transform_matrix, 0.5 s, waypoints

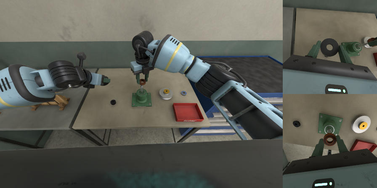R 538 -24 192, 0 1 -100, 39 -92 -1, 40. L 524 192 218, 68 -21 -70, -30 -95 0, 57. Base. Head -2 50. Camera 127 -2 559, 64 -3 -77, -4 -100 0
right matrix: 0.919 0.394 0.000 0.538 0.394 -0.919 0.007 -0.024 0.003 -0.006 -1.000 0.192; gripper: 0.040
left matrix: 0.669 -0.297 0.681 0.524 -0.205 -0.955 -0.215 0.192 0.714 0.004 -0.700 0.218; gripper: 0.057
base: 0.000 0.000 0.000
head: -0.039 0.872

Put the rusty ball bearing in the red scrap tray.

right matrix: 0.983 0.181 0.001 0.466 0.181 -0.983 0.010 -0.189 0.003 -0.009 -1.000 0.187; gripper: 0.029
left matrix: 0.667 -0.297 0.683 0.524 -0.205 -0.955 -0.215 0.192 0.716 0.003 -0.698 0.219; gripper: 0.048
